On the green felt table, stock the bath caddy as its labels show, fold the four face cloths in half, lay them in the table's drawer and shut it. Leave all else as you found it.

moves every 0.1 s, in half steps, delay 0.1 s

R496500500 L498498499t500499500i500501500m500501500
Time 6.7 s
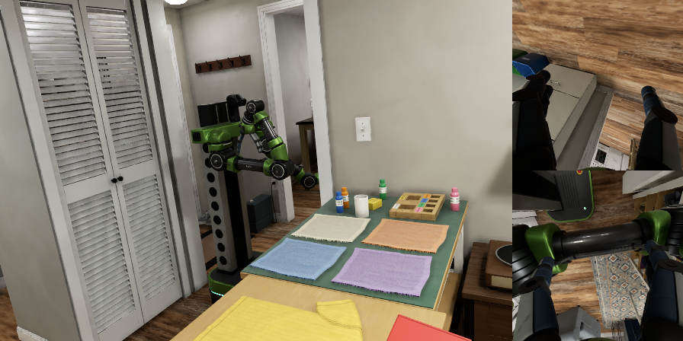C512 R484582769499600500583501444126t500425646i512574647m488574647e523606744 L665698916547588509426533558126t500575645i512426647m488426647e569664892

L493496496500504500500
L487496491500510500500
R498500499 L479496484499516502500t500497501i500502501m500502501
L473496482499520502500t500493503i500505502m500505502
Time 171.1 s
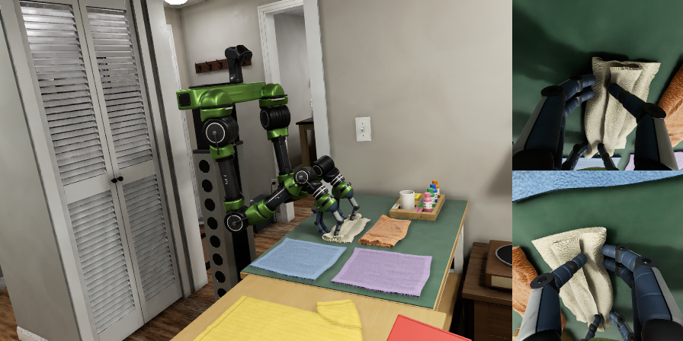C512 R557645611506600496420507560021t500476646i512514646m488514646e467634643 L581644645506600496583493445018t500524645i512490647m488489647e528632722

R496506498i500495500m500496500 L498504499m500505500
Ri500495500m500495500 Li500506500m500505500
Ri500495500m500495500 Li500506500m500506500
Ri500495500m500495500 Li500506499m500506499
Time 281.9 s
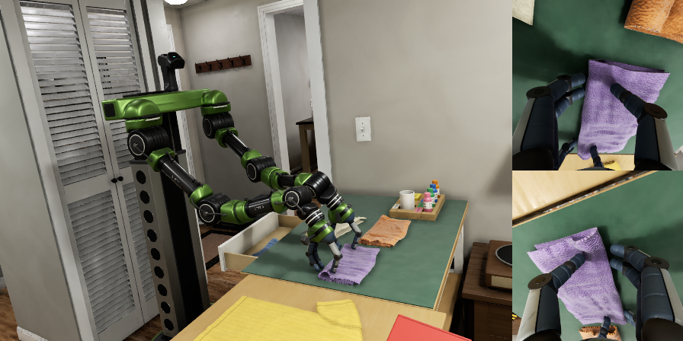C512 R541643538505600495429507570036t500473646i512526647m488525647e453604595 L565643574506600497589493455036t500527646i512474647m488474646e498585653

R502508496 L503510495
R502512496 L503514495
R502514496 L503516495
R502512496 L503514495
hold
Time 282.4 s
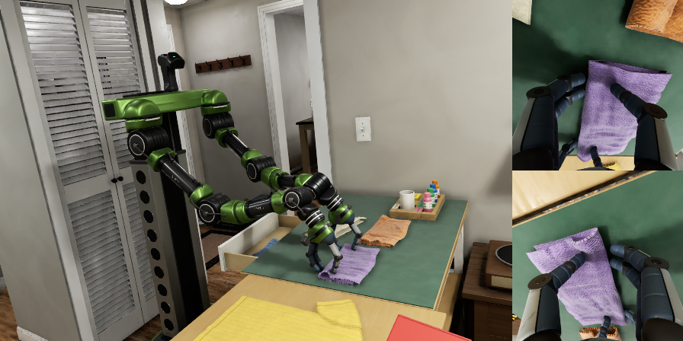C512 R541645538505600495429507570036t500473646i512526647m488525647e453604595 L565644574506600497589493455036t500527646i512474647m488474646e499584653

R501508498
hold
R500508496 L503508495
R502508496
L503508495
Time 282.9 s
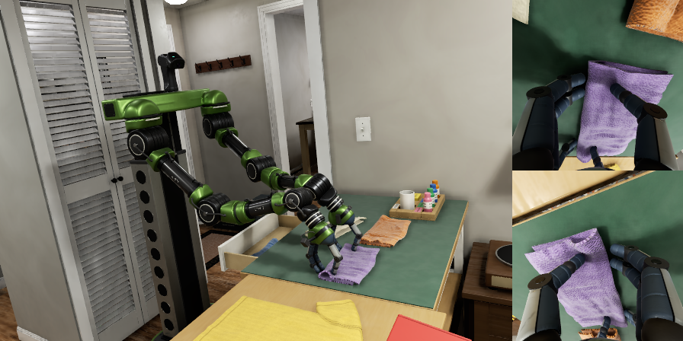C512 R541645538505600495429507570036t500473646i512526647m488526647e453604595 L565645574506600497589493455036t500527646i512474647m488474646e499584653

hold
R502508496 L503510495
Lt500500499
L503508495
Lt500501500
hold
Rt500500499
hold
L503508495
Rm500501499
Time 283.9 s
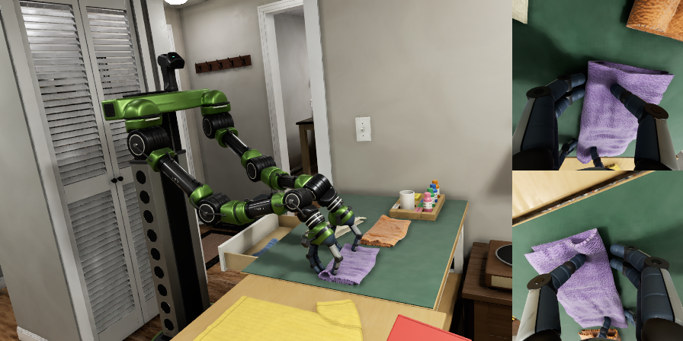C512 R541645538505600495429507570036t500473645i512526647m488526646e453604595 L565645574506600497589493455036t500527645i512474647m488474646e499584653

hold
Rt500500501 Lt500501501
Rt500503501i500495500m500496500 Lt500496501i500505500m500505500
R502508496
Rt500505500i500495500 Lt500495500i500505500m500505500
Rt500505500i500495500m500496501 Lt500494500i500505500m500505500
Rt500505500i500495500m500496500 Lt500496499i500505500m500505500
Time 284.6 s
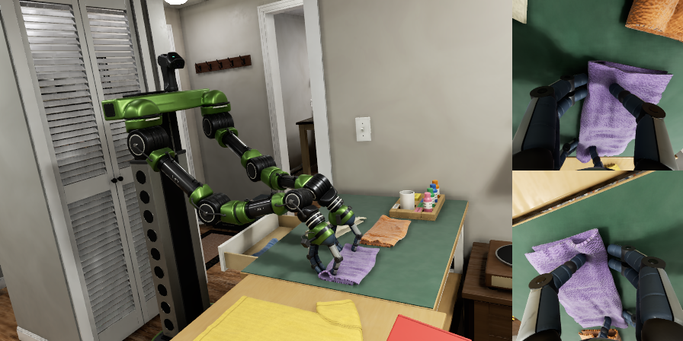C512 R541645538505600494429508570029t500476646i512521647m488522646e453604595 L565645574507600497589493455028t500524646i512480647m488480647e499584653

Rt500505500i500495500m500495500 Lt500499499i500505500m500505500
R498510499t500506500i500495500m500495500 Li500505500m500505500
R498510499502500501500t500506500i500495500m500495500 Li500505500m500505500
Rt500502499i500495500m500495500 Li500505500m500505500
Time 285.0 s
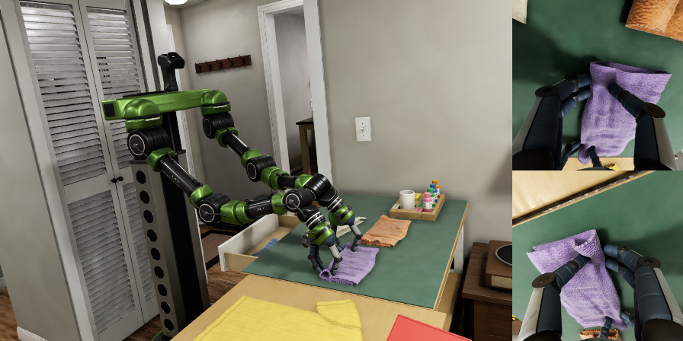C512 R541645538505600494429508570021t500478646i512516647m488518647e453604595 L565645574507600497589493455023t500524645i512485647m488484647e499584653

Rt500501499i500495500m500495500 L502510496t500500501i500506500m500505500
Ri500495500m500495500 Li500506500m500505500
Ri500494500m500494500 Li500506500m500506500
Rt500501500i500494500m500494500 Li500507500m500506500
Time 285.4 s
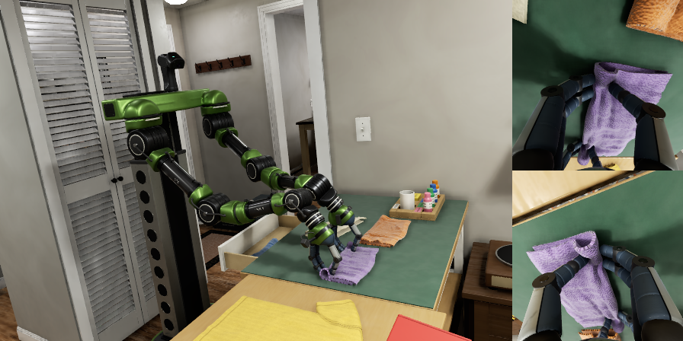C512 R541645538505600495429508570016t500478646i512510647m488513647e453604595 L565645574507600497589493455019t500525646i512490647m488489647e499584653

Ri500494500m500494500 L503510495t500500499i500507499m500506499
R502510496i500494500m500493500 Li500508499m500506499
Ri500494499m500493499 Lm500506500
Rm500492499 Lm500505500
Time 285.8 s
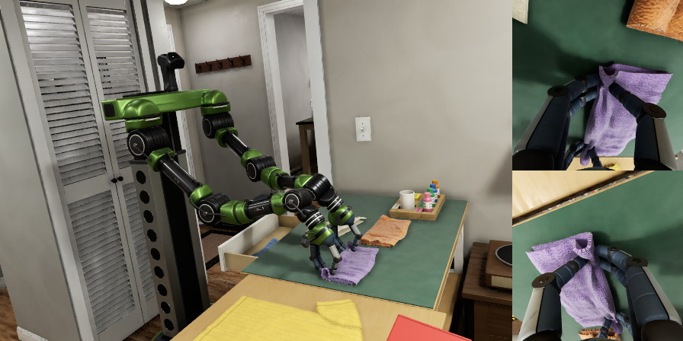C512 R541645538505600495429508570010t500478646i512503647m488507648e453604595 L565645574507600497589493455012t500526645i512497647m488496647e499584653

Rt500505498i500496498m500494497 Lt500495499i500504498m500503498
Rt500514495i500491495m500489494 Lt500486496i500510495m500509495
Rt500521491i500486492m500484491 Lt500479493i500515492m500514492
Rt500521491i500486492m500485492 Lt500479492i500515491m500514492
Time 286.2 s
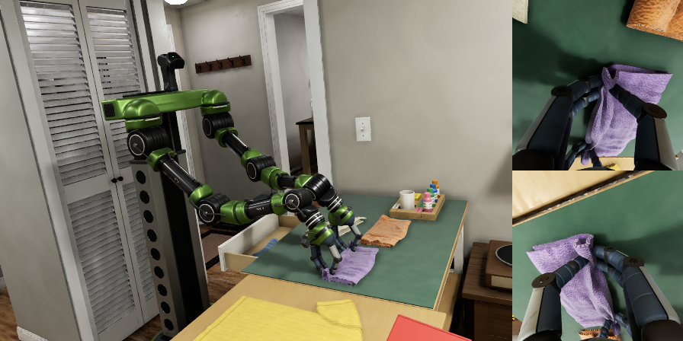C512 R541646538505600495429507570003t500481644i512499645m488503646e453604595 L565645574506600497589493455005t500522644i512501646m488499645e499584653

Rt500519492 Li500514492m500513493
L502508496
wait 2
R503496495 L505496496
R504484493 L506484492
R506470492 L509470491
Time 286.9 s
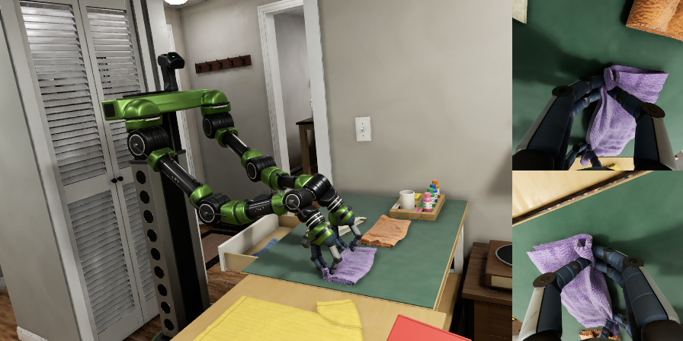C512 R541645538505600495429507570001t500483644i512499645m488502646e453604595 L565644574506600497589493455003t500521644i512501645m488500645e499584653

R506460492 L510460489
R506452492 L509452491
R505448494 L508448493
R502444496 L505442496
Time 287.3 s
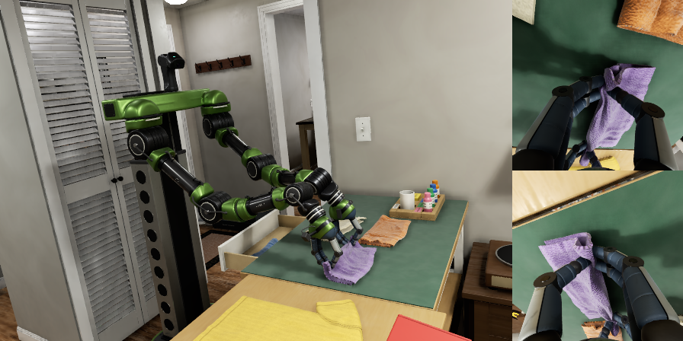C512 R542638537505600495429507570000t500483644i512499645m488502645e455601593 L566637573506600497589493455003t500521644i512501645m488500645e499582652

R501438498 L501438498
R499432502 L499434502
R495430506 L495432504
R485432515 L488432514
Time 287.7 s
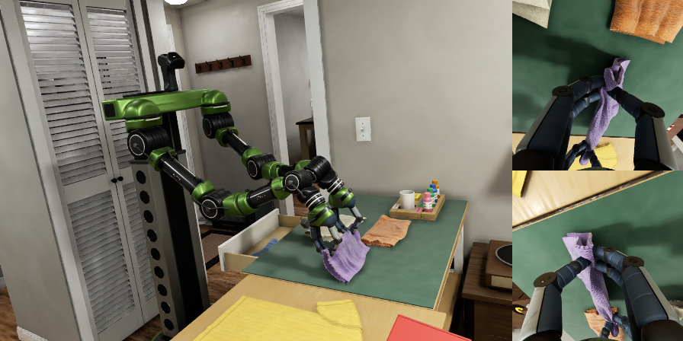C512 R542627538505600495429507570000t500483644i512499645m488502645e457599593 L566626573506600497589493455003t500521644i512501645m488500645e499582652

R478436525 L478436525499498502500
R468446535502498501500 L464446538
R458458546502496501500 L454458548500496500500
R450474557 L448474561
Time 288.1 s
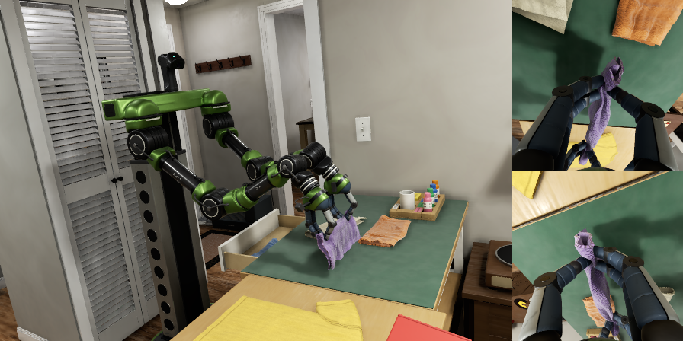C512 R538616543505600495428507569000t500483644i512499645m488502645e456601594 L562615578506600496590493456003t500521644i512501645m488500645e497589655

R447488567 L447488567
R450500575 L450498575
R454504580 L452502579
R457506582 L457504583
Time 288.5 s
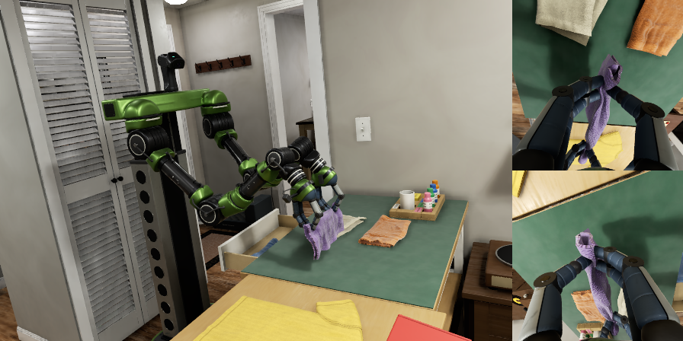C512 R530613554505600495427507568000t500483644i512499645m488502645e451609601 L553612590507600496590492457003t500521644i512502645m488500645e492601662

R460506585 L460504585
R464506587 L464506587
R465506588 L466506586
R467506589 L468506587
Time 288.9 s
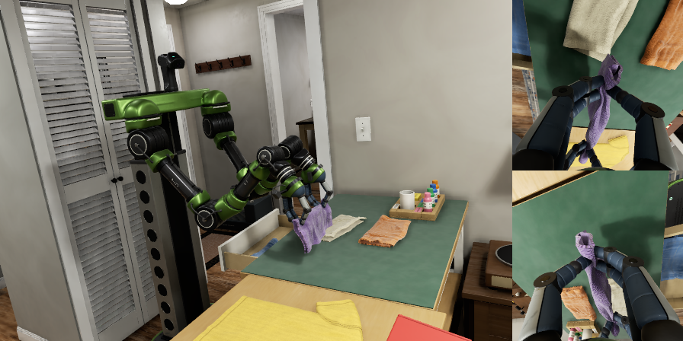C512 R523613569505600495427507568000t500483644i512499645m488502645e446615608 L546612605507600496590492457003t500521644i512501645m488500645e488611671

R467506589 L470506588
R470506588 L472506589
R474506588 L474506588503500504500
R478506585 L478506585
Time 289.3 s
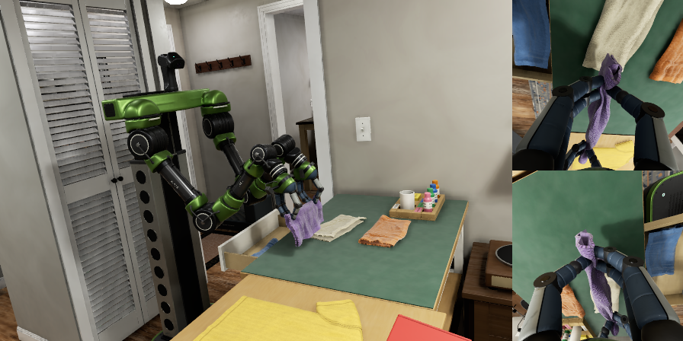C512 R517613587505600495427507568000t500483644i512499645m488502645e442619616 L540612622506600496590493457003t500521644i512501645m488500645e484618680

R481508585503500504500 L481506585
R480508582 L482506583
R481508580 L481506580
R478508577 L478508577504500502500
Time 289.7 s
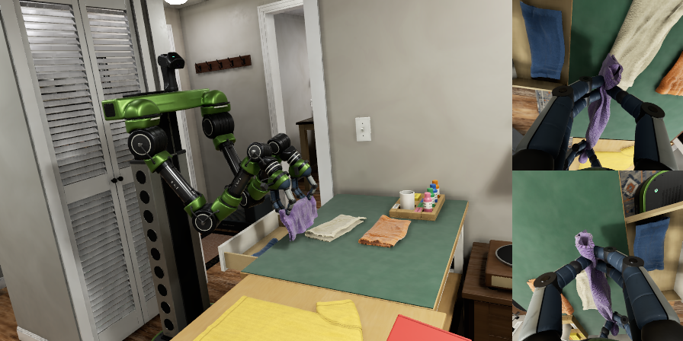C512 R514614599504600496427506568000t500483644i512499645m488502645e440622622 L537613635505600497590494457003t500521644i512501645m488500645e481623688

R478508572502500501500 L478510572
R476510567 L476510567
R475514561 L475512561
R473516556 L473514556
